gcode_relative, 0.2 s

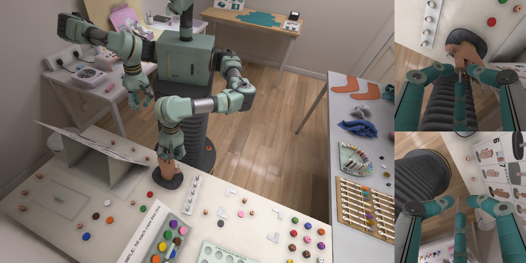R 425 -109 321, -1 0 -100, 32 -95 0, 23, tips 0 -19 146, 17 9 146, -17 10 146. L 567 56 208, 1 -2 -100, 70 -72 2, 23, tips 0 20 146, 17 -9 146, -17 -10 146. Base. Camera 1009 195 844, -68 -7 -73, -16 99 6

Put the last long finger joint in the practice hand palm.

T1 G91 G1 X0.0 Y0.0 Z0.0 A0.0 B0.0 C0.0 S22.5
T2 G91 G1 X-11.1 Y4.4 Z36.1 A-0.1 B0.1 C-1.5 S22.6
